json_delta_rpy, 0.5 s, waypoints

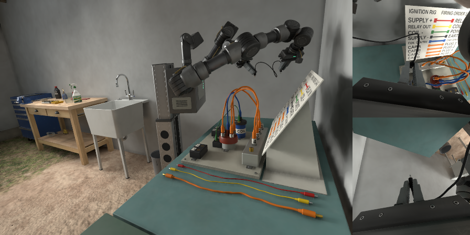R 613 57 1173, -30 64 -71, -91 -42 0, 10. L 443 -97 1172, 57 -41 -71, -58 -82 0, 10. Base. Camera 355 -1218 1237, -31 91 -26, 95 30 -9

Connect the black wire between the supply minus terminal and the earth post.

{"right": {"position": {"x": 0.0, "y": -1.4, "z": -0.1}, "grip": 0.01}, "left": {"position": {"x": -0.4, "y": -0.8, "z": 0.3}, "rotation": {"roll": 0.1, "pitch": 0.0, "yaw": 0.1}, "grip": 0.00}, "base": {"forward": 0.1, "left": 0.0, "turn_left": -17.1}}
